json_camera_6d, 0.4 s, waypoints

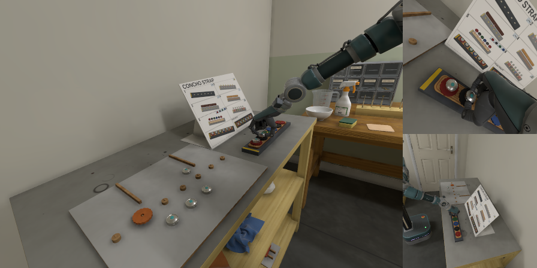R 253 11 775, 9 92 37, -75 -18 63, 14, tips 17 27 106, 17 66 107, 6 45 63, -10 43 56, -22 42 51. Base. Camera 352, -9 -92 -37
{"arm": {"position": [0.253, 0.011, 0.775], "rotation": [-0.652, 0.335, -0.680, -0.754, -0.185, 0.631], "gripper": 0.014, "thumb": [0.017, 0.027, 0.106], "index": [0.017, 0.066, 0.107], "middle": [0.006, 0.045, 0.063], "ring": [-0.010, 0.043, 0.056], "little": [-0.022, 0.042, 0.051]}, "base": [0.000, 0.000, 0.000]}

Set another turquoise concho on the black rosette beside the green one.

{"arm": {"position": [0.254, 0.016, 0.777], "rotation": [-0.652, 0.335, -0.680, -0.754, -0.185, 0.631], "gripper": 0.000, "thumb": [0.017, 0.031, 0.105], "index": [0.018, 0.060, 0.105], "middle": [0.006, 0.045, 0.063], "ring": [-0.010, 0.043, 0.057], "little": [-0.021, 0.041, 0.052]}, "base": [0.000, 0.000, 0.000]}
